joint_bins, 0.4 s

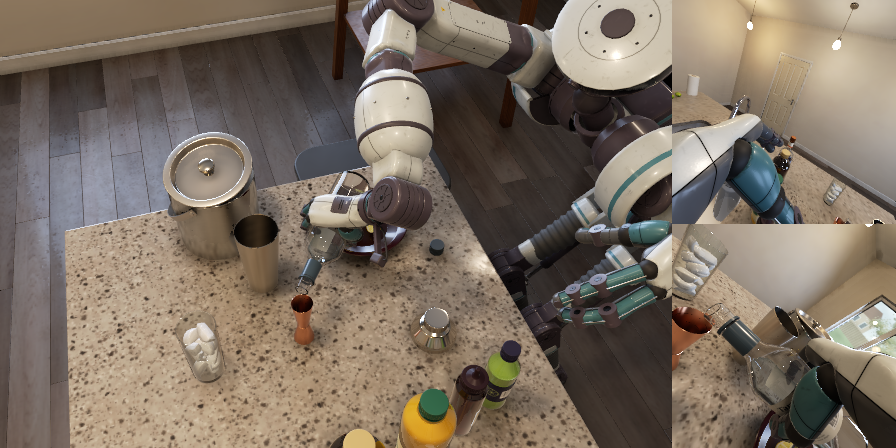R joints 153 6 -111 91 -97 107 -73, 746 53 125, -7 -33 -94, 79 -59 15, 41, tips 22 23 151, 30 85 153, 7 85 154. L joints 55 82 42 126 81 -91 92, 522 457 448, 64 -50 -58, -68 -72 -12, 119, tips 21 13 152, 30 -130 154, 6 -130 154. Torso joints 324. Camera 975 824 1107, -19 -62 -76, -96 29 1

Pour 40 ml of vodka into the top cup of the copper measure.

129 126 127 124 130 132 121 56 128 128 128 128 128 128 128 128 128 128 128 128 128 128 128 128 255 128 128 128 128 128 128 128 128 128 128
